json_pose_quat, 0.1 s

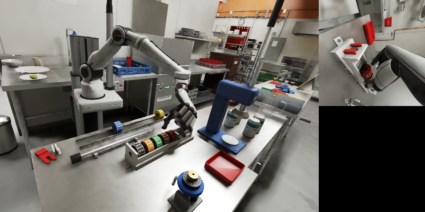R 759 194 78, 12 -70 -71, 99 15 1, 43, tips 21 22 176, 21 111 178, 9 62 105, -14 57 92, -31 56 83. Camera 1182 -205 448, -74 54 -41, 54 83 13
{"arm": {"position": [0.759, 0.194, 0.078], "rotation": [0.294, 0.602, 0.700, -0.245], "gripper": 0.043, "thumb": [0.021, 0.022, 0.176], "index": [0.021, 0.111, 0.178], "middle": [0.009, 0.062, 0.105], "ring": [-0.014, 0.057, 0.092], "little": [-0.031, 0.056, 0.083]}}

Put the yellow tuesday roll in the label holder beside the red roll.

{"arm": {"position": [0.742, 0.203, 0.104], "gripper": 0.044, "thumb": [0.021, 0.021, 0.176], "index": [0.021, 0.112, 0.178], "middle": [0.009, 0.062, 0.106], "ring": [-0.014, 0.057, 0.094], "little": [-0.030, 0.056, 0.084]}}
